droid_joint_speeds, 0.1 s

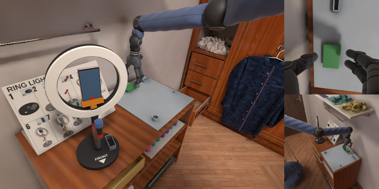R joints 60 44 -65 44 -72 -17 -92, 891 -631 82, 6 -1 -100, -99 11 -6, 71, tips 0 -47 177, 15 46 178, -15 46 178. Torso joints 855. Base. Camera 305 154 617, 44 -70 -56, -82 -57 7

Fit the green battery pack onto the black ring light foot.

[-0.01, -0.01, -0.01, -0.04, 0.03, 0.01, -0.02, 0.53, 0.000, 0.000, 0.000, 0.000, 0.000, 0.000, 0.000, 0.000, 0.000, 0.000, 0.000, 0.000, 0.00]
